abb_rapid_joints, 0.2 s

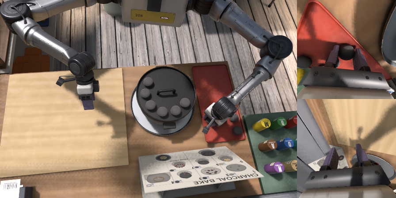R joints 101 54 -97 118 -110 71 -32, 546 -228 198, 52 9 -85, -83 -14 -53, 50. L joints 90 56 -107 100 87 -74 0, 518 328 29, 0 0 -100, -71 -71 0, 41. Torso joints 424. Base. Camera 859 -19 1075, -37 3 -93, -7 100 6
T_ROB_R: MoveAbsJ [101.3,54.3,-96.7,117.7,-109.9,70.6,-31.8], vmax, fine, tool0;
T_ROB_R: g_MoveTo 49.9;
T_ROB_L: MoveAbsJ [90.1,55.7,-106.5,100.2,87.3,-73.9,-0.1], vmax, fine, tool0;
T_ROB_L: g_MoveTo 40.9;
Set_torso [424.1];
Set_base [0.0,0.0,0.0];

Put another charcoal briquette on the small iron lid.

T_ROB_L: MoveAbsJ [90.5,55.9,-106.3,100.5,87.6,-74.4,-0.1], vmax, fine, tool0;
T_ROB_L: g_MoveTo 31.5;
Set_base [-0.1,0.0,0.0];
